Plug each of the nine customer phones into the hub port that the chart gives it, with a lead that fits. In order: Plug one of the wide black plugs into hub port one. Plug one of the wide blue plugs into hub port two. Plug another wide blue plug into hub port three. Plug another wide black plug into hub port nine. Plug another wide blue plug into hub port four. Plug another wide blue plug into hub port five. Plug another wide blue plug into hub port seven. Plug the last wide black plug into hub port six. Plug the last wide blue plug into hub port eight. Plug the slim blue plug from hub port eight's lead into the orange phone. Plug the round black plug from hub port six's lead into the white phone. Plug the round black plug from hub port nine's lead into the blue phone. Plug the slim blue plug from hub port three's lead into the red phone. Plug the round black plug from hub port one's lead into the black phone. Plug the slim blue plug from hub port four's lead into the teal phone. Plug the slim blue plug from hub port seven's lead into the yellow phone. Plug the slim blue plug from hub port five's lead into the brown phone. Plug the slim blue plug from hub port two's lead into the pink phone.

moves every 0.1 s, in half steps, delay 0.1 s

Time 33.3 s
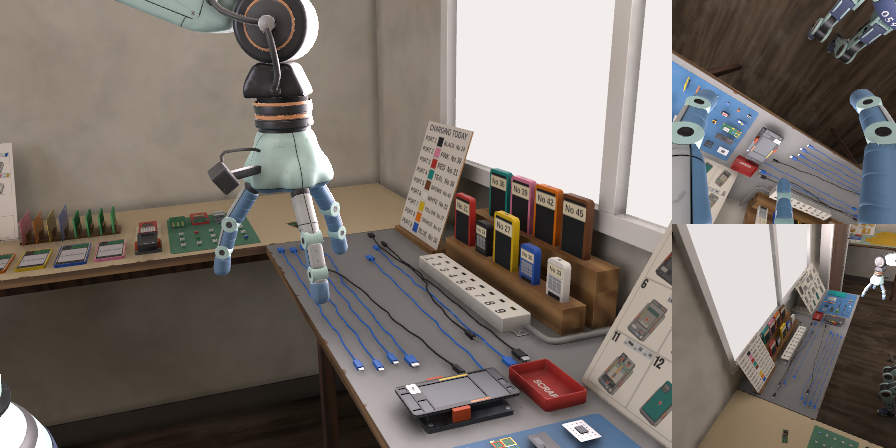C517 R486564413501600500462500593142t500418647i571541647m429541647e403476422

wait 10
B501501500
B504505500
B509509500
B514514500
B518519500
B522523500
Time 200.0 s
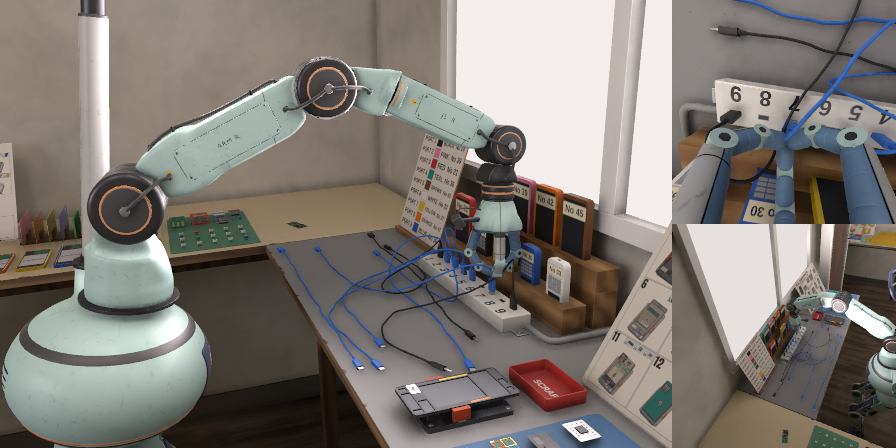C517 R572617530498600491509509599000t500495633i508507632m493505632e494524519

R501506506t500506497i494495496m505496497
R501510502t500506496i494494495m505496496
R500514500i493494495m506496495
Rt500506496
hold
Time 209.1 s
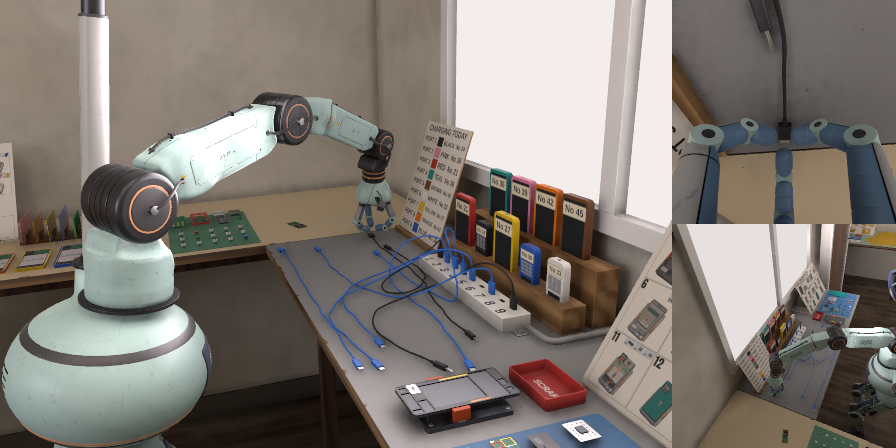C517 R519629651496597522406489532017t500484632i514508633m486508632e470542570

R500528500
R500516500
R500512500
Rm500500503
Rm499500503
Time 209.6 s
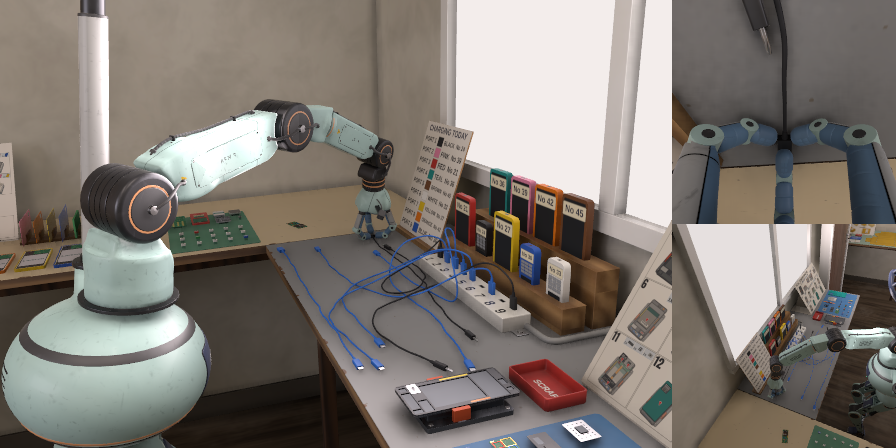C517 R519634651496597523406489532016t500484632i514508633m486508630e471546571

Rm499500504
Rt500505500i496497500m501499503
Rm502499503
R501512497t500504500i500500499m502498502
Rt500499500i500500499
Rm502498502
R499512498m502498502
R499510498t500502499i498499498m499500501
Rt500504498i495497497m501499500
R499508498
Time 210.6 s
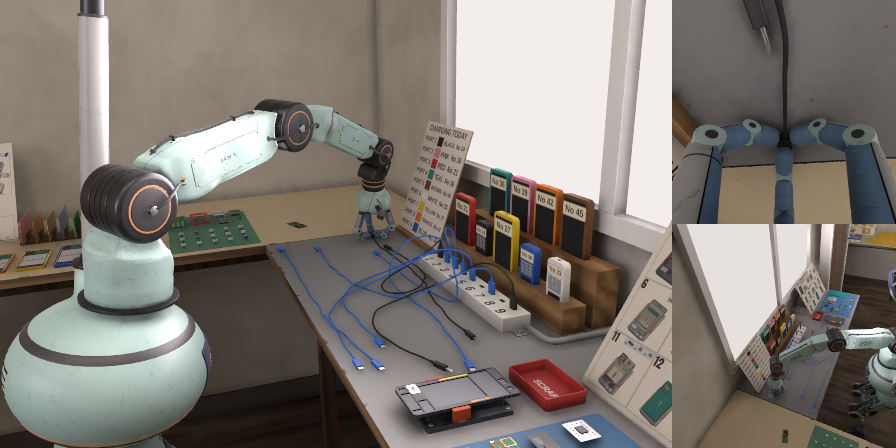C517 R519634651496597523406489532012t500486633i513507633m489507630e471546571

R499506498m502499501
R500504500
R500498500
R500488500t500504498i495497497m502499501
R500472500t500504498i495496497m502499500
R500458500t500503499i496498498m503498499
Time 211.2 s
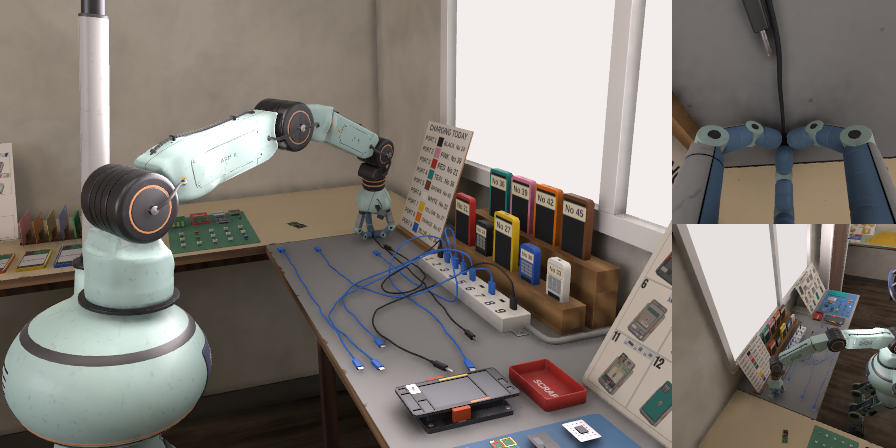C517 R519633651496597522406489532006t500489631i510506631m490506630e471545571

R500456500t500503499i496498498m503498498
R500462500t500502502i499500503m501499503
R500478500
Rt500503502i498499503m502499503
Rt500504501i497498501m504498501
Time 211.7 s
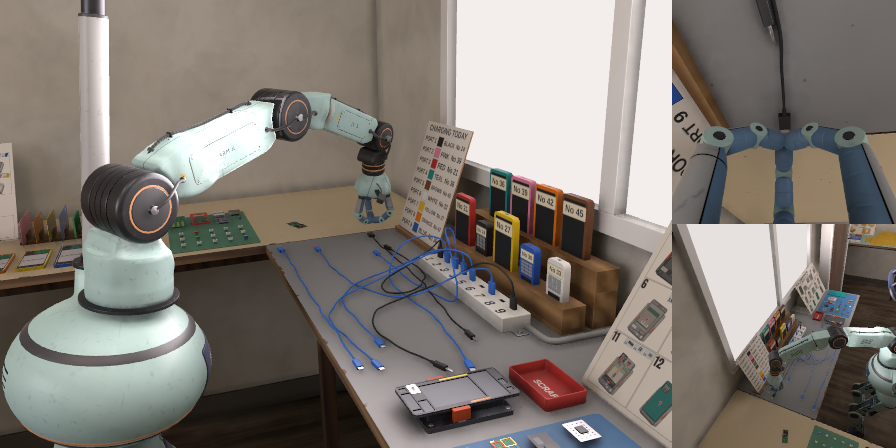C517 R519623651496597522406489532001t500492632i507504632m492505632e470540570

Rt500501499i499499499m501500499
Rt500501498m501499498
R500502500t500498498i501500498m499500498
R499506498t500494499i505502499m495502499
R499508498t500491500i507504500m494504500
R501506497t500493500
hold
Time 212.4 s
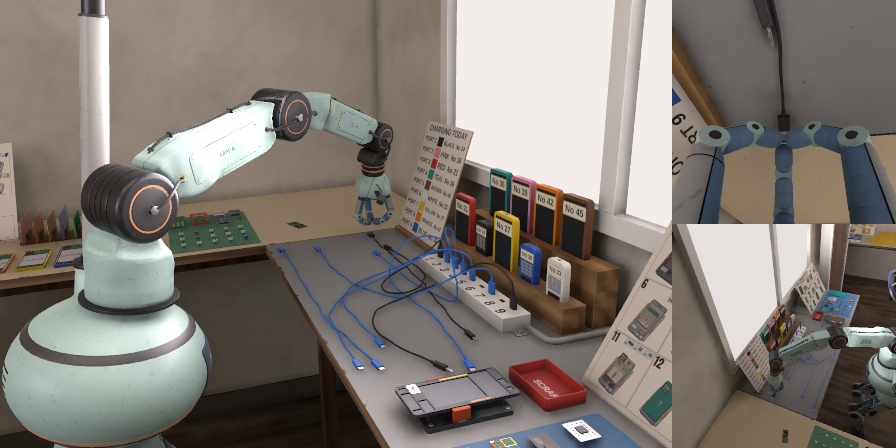C517 R519624651496597522406489532009t500487633i511506632m489506632e470540570

Rm498501500
Rm499500500
hold
R500506500500498500500
R501520502500496500500
R501534502500494500500
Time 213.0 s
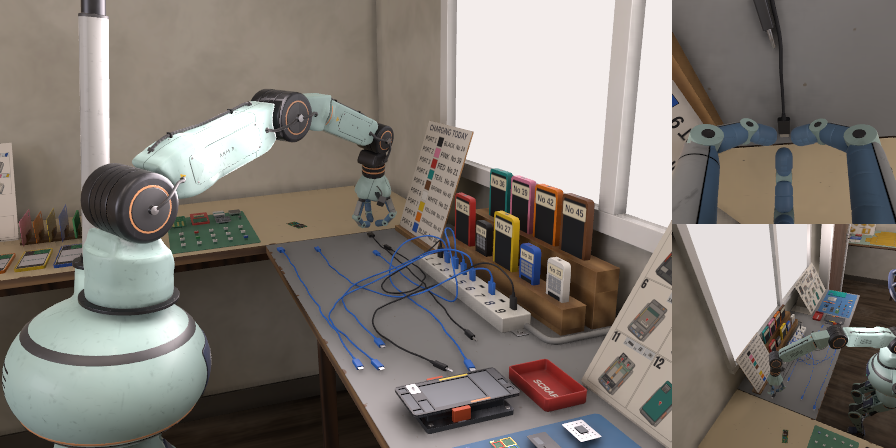C517 R519625650496597522406489531017t500483633i514508633m486508633e470541570

R499542503
R499536503500498500500
R500526500
R500514500
R499512498
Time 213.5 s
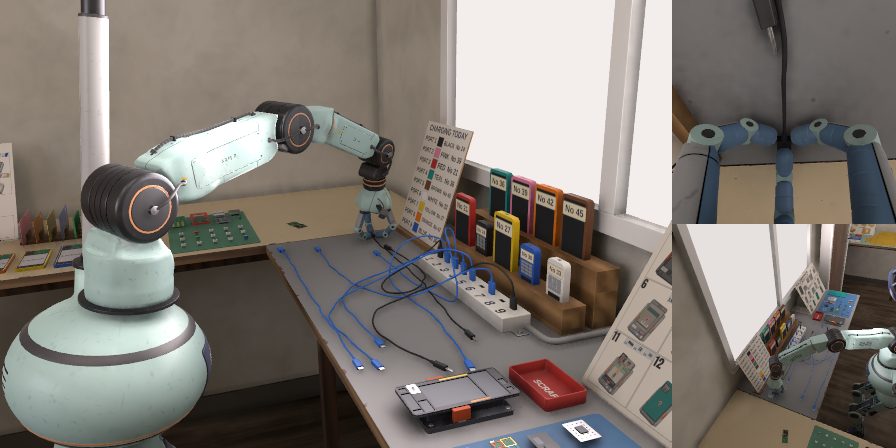C517 R519633651495597522405489529017t500483633i514508633m486508631e471547571

hold
Rm499500503
hold
Rt500505500i496497500m502499503
R501512497m502499502
R501516497t500505500i496497500
Rt500505500i495497500m502498502
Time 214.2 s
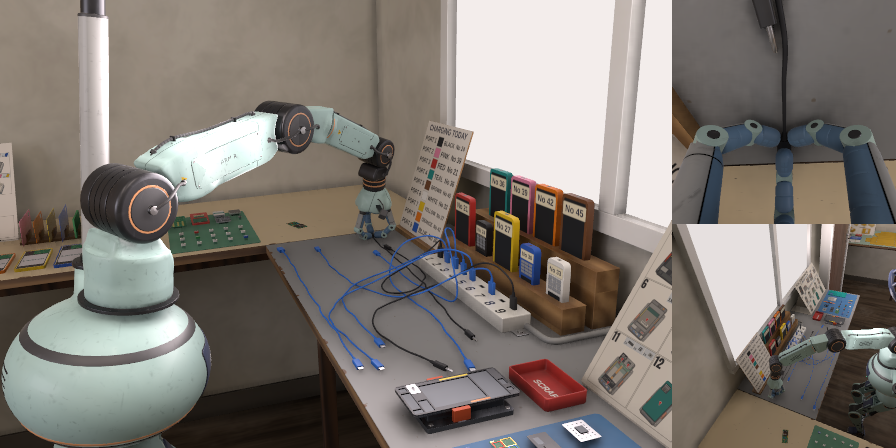C517 R519634651496597523405489529011t500488633i511506633m487508631e471547571

Rt500499500i499500499
R499514498t500499499
R500512500t500503498i497497497m500500501
Rt500505497i494496496m502499500
R501510497t500507496i491495494m504498498
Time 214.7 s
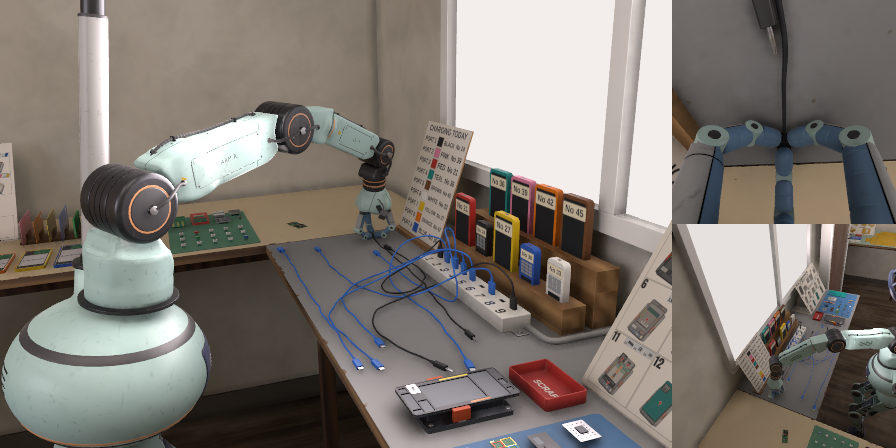C517 R519634651496597523405489529009t500488633i511507633m488507629e471547571

R499508498i491494494
R498506501i493493495m502498500
R498502501t500504498i495495496m501499501
R498500501
R500494500
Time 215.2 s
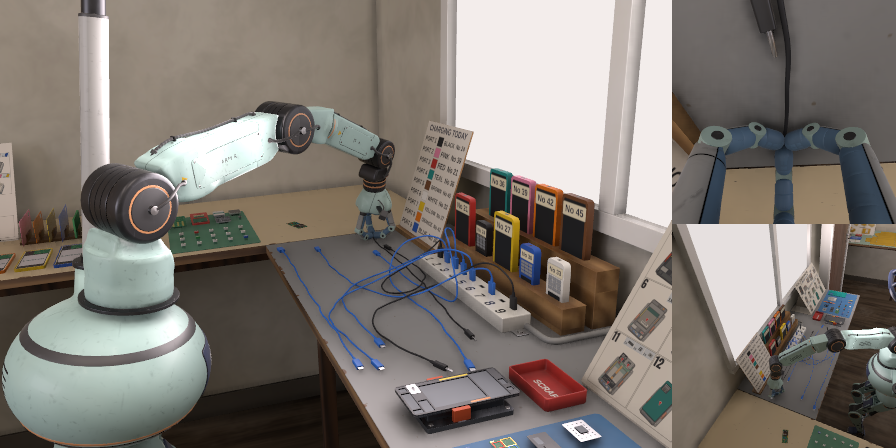C517 R519634651495597522405489529002t500491631i507505631m492505627e471547571

R500482500
R500468500t500503499i496496497m499501502
R500458500
R500456500
R500464500t500503498m500500501
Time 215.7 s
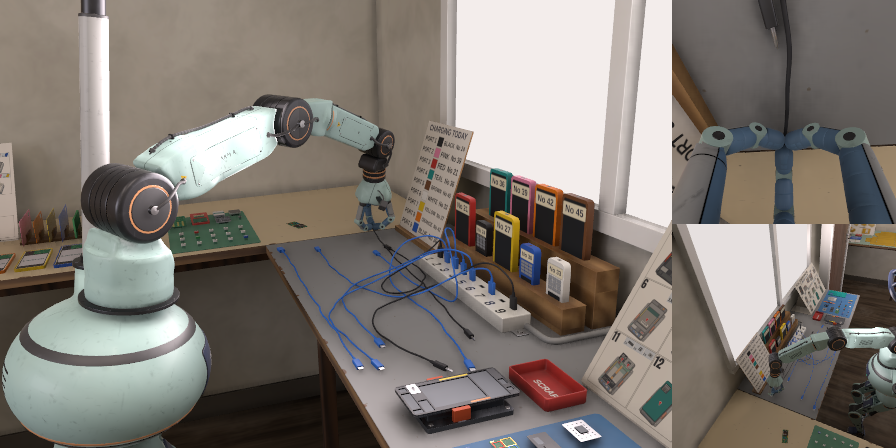C517 R519627651495597522405489529002t500492632i507506632m492505629e471543571

R500482500
R500496500
hold
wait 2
R501486490500504500500
R506470478500508500500
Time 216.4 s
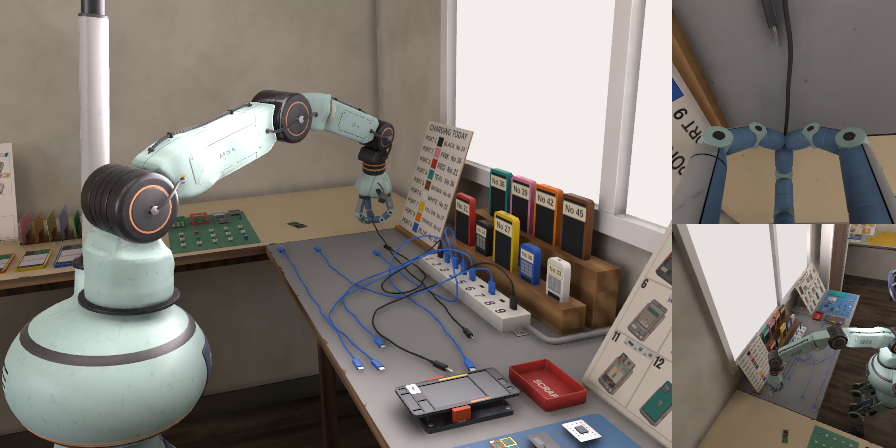C517 R519623651495597522405489529002t500492632i507506632m492505629e470541570

R509450459498514501500
R511442440496522500500
R512442425494530501500
R514450415492534502500t500504498i494495496m501499500
R514454415492534502500t500505497i494495495m502499499
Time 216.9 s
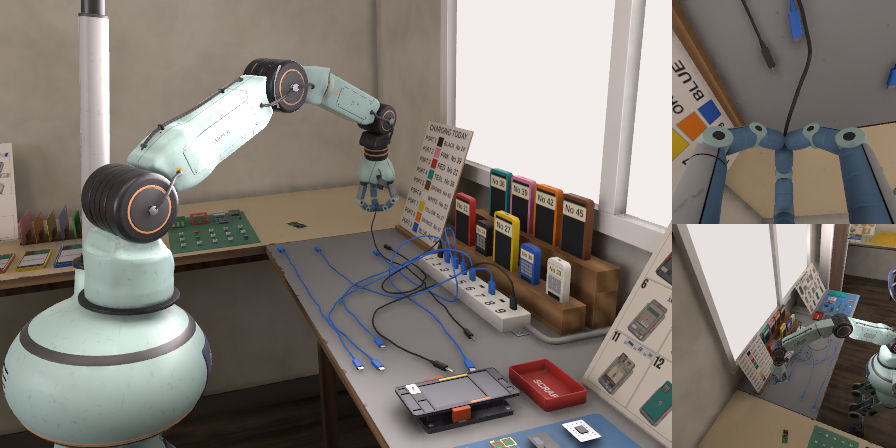C517 R522611638499598520411489545002t500492632i507506632m492505629e469523561

R514456413491534500500i493494495
R514454413489536501500m502499499
R514456413489536501500
R520464414492536502500t500506496
R526470413492536502500
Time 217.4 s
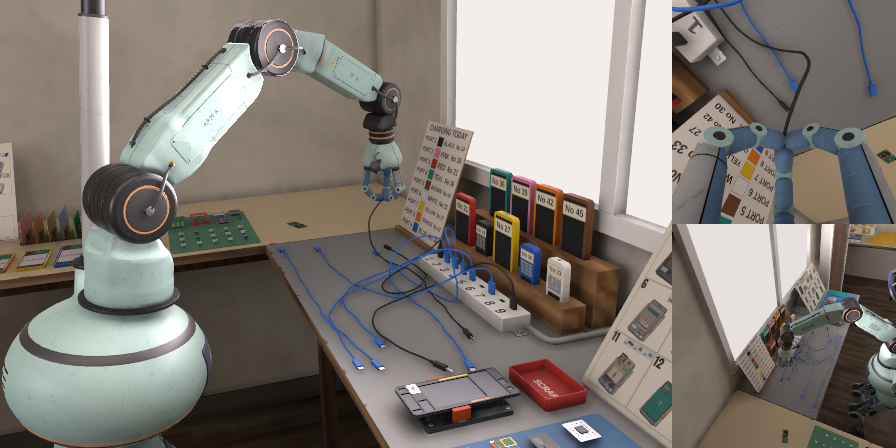C517 R526598614504599513431493573001t500492632i507506633m492504629e466506548

R533482414493536504500
R540492415493536504500
R545496415493536504500
R544498417494536506500
R545498415496536505500
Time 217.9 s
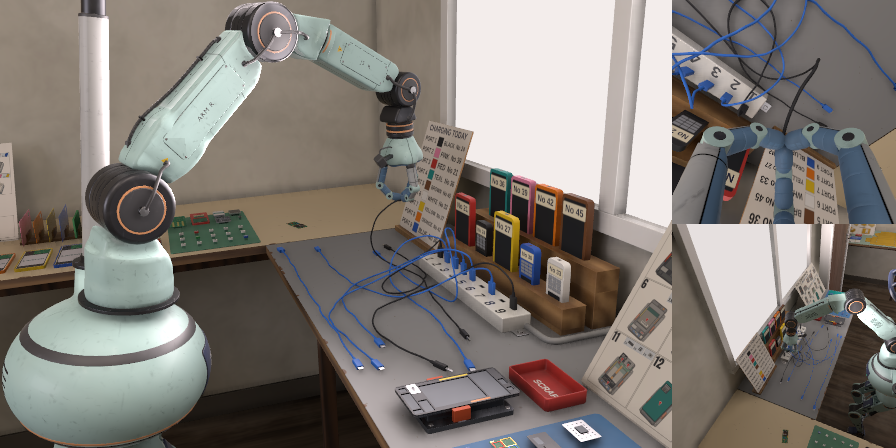C517 R536594590504600506460496592001t500492632i507506633m492504629e468500538

R545498415495536503500
R546496416495536503500
R548498415495536503500
R550504416495534503500
R554510419496530502500
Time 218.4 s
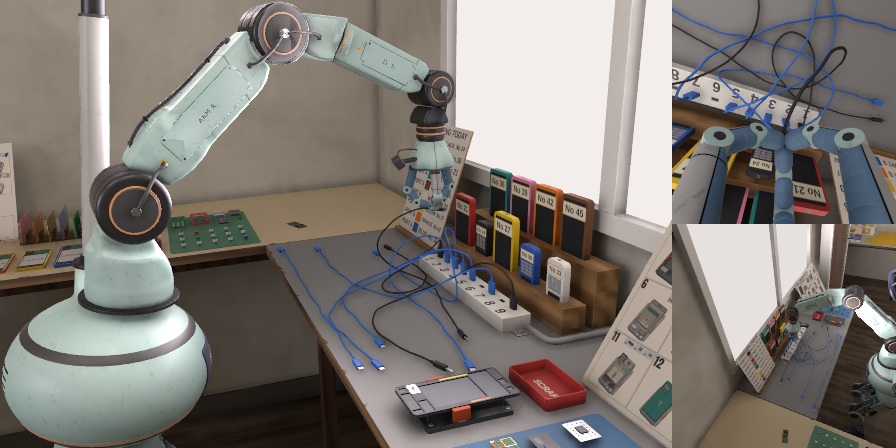C517 R548593566501600501494499600001t500492632i507506633m492504629e474502530

R559516420498528501500
R560522422500526500500
R552530436500520500500
R540540451499514498500
R526552472
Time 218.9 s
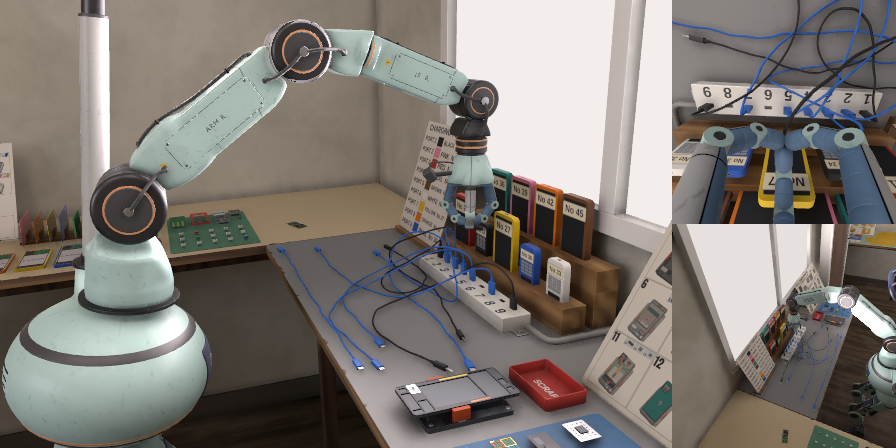C517 R564598545499600501520500598001t500492632i507506633m492504629e484510522

R513562486499502498500
R503566494
R497560495498500501500
R479544491498500505500
R458528486498500508500
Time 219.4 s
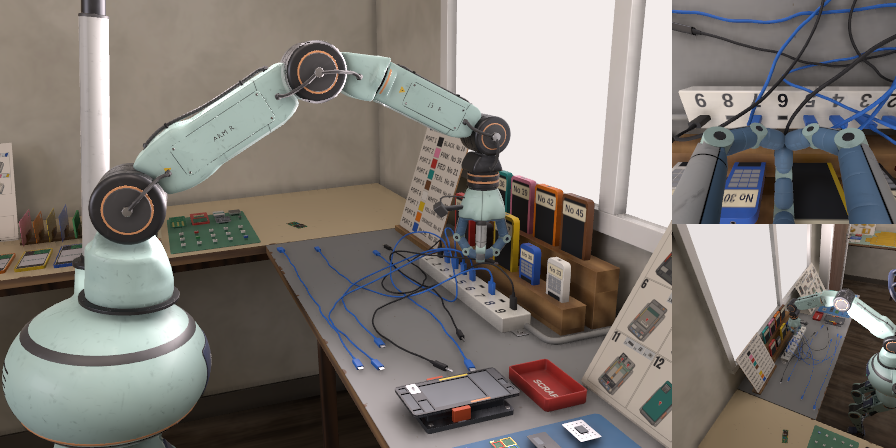C517 R567614540499600500523501597001t500492632i507506633m492504629e490518521

R442514481495500512500
R434506479495500516500
R436504482494500523500
R444506485494500526500
R468518492494500522500
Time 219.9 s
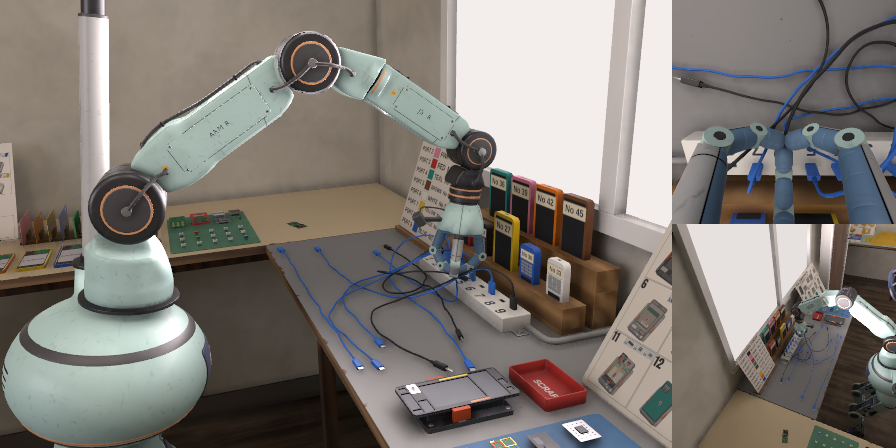C517 R552619535486599496522507597001t500492632i507506633m492504629e487514520

R492528498494500514500
R509530504
R519524506501500497500
R519506506505500488500
R519492506506500481500
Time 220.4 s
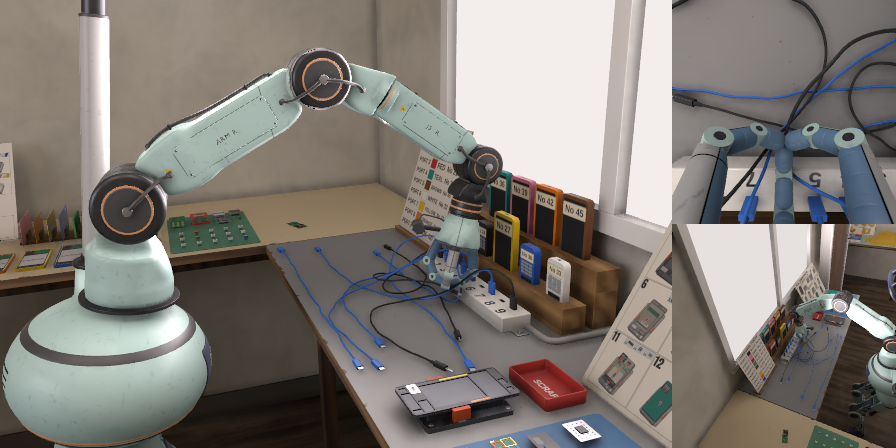C517 R550625535476597492521513597001t500492632i507506633m492504629e491521522

R519484506507500476500
R519484506509500470500t500504498i495495496m500500501
R516488505511500465500t500503498i497496497m499501501
R514492504511500465500m499501501
R511494503511500465500i496495497
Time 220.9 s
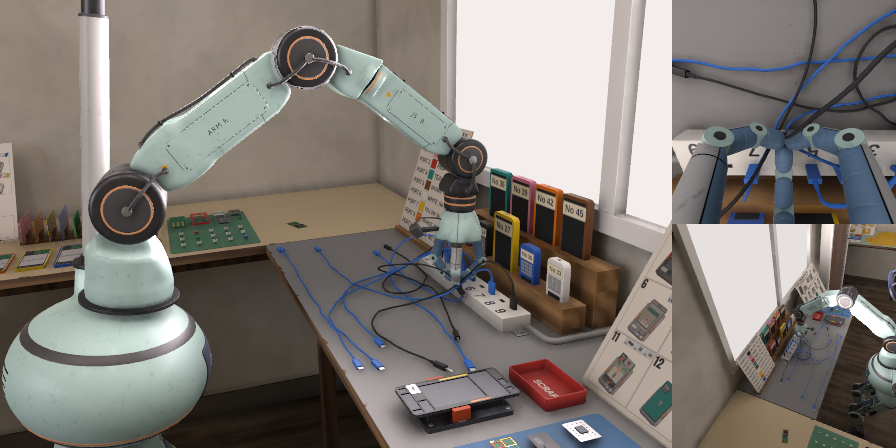C517 R555622537500600500523500597002t500492633i507507633m492505630e485510520

R511496503511500465500
R511498503509500470500t500503498
R511498503507500476500
R505498502
R499496498499500503500
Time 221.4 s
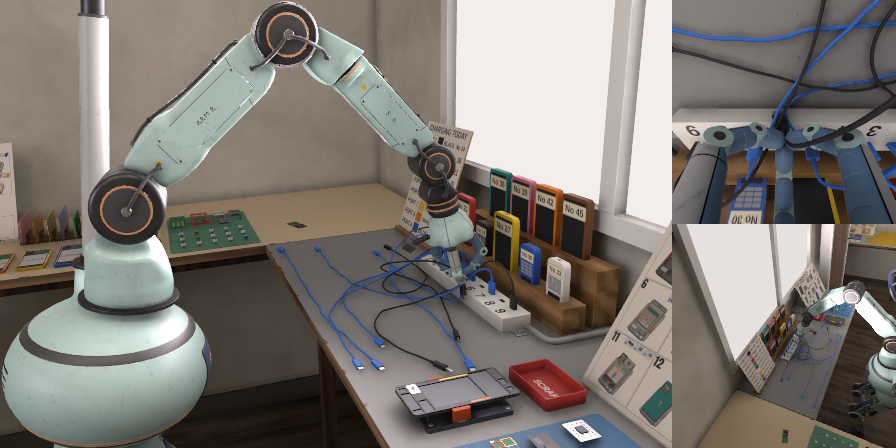C517 R559621538529595509521485597002t500492633i506507634m491505630e478502518

R495490498494500519500
R496480500492500527500
R506472503494500531500t500504498i496494495m501499500
R519470506496500530500t500505497i495494494m502499499
R535480511499500528500i494494494
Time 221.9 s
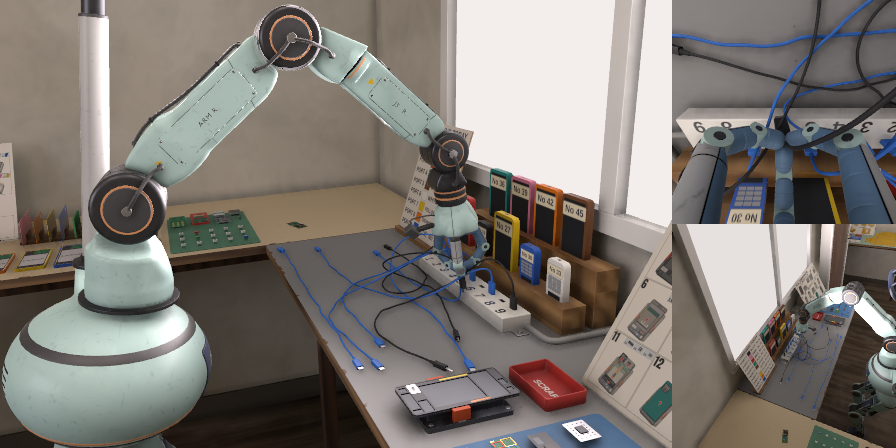C517 R558617538514599505523492597002t500492633i506507634m491505630e480505519

R543492513502498524500t500505497i493493494m503498498
R539498513503498519500t500506497m504498498
R526500511504500512500
R512500505503500505500t500505497m502499498
Rt500503498i496495496m501500500
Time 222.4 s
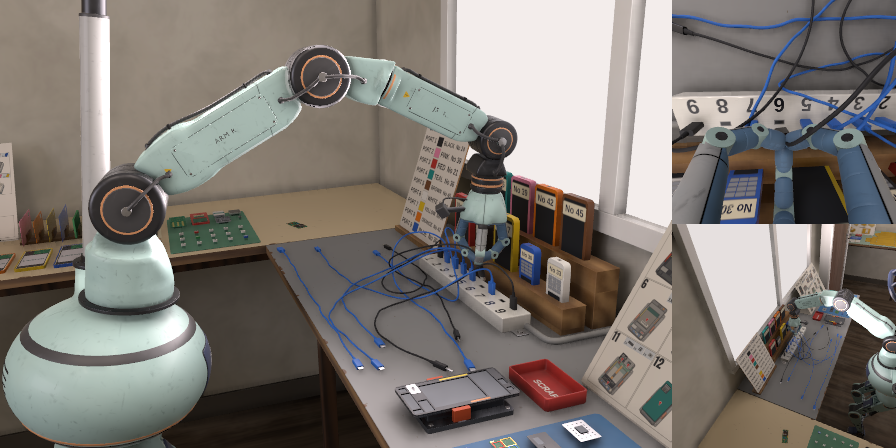C517 R567614541493600506523496597000t500494632i506506633m492504630e492520520

Rt500503499m500500501
hold
hold
Ri496495496m501500499
hold
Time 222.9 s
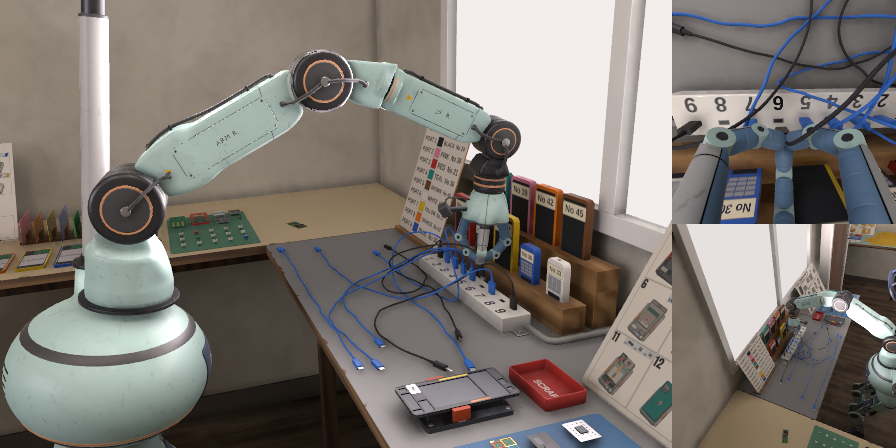C517 R567614541493600506523496597001t500494633i506507634m492505631e492521520

hold
hold
hold
hold
hold
